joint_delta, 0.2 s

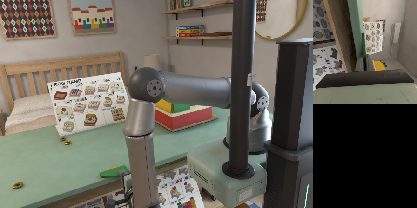R joints -89 68 6 111 -90 95 89, 235 410 4, 100 1 0, 0 0 100, 7. Torso joints 507. Base. Camera -521 612 502, 86 -41 -29, -45 -89 -7

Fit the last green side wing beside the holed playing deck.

R500500500500500499500493
